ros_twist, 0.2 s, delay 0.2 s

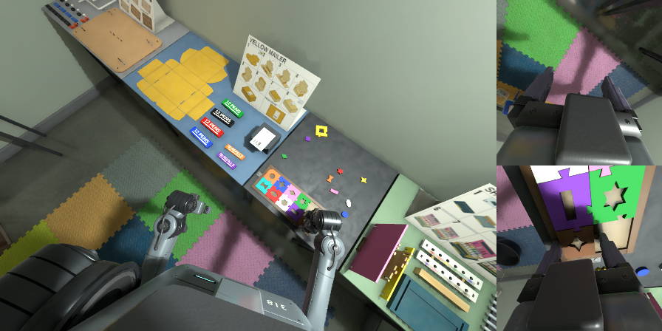R 287 -247 23, 0 0 -100, 91 -42 0, 74. L 200 250 59, 0 0 -100, 0 -100 0, 94. Base. Camera 210 15 834, 30 9 -95, 29 -96 0

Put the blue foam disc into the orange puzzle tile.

right_twist: {linear: {x: 0.015, y: -0.032, z: 0.056}, angular: {x: 0.00, y: 0.00, z: -0.04}}
right_gripper: {position: 0.040}
left_twist: {linear: {x: 0.000, y: 0.000, z: 0.000}, angular: {x: 0.00, y: 0.00, z: 0.00}}
left_gripper: {position: 0.094}
cmd_vel: {linear: {x: 0.000, y: 0.000}, angular: {z: 0.00}}
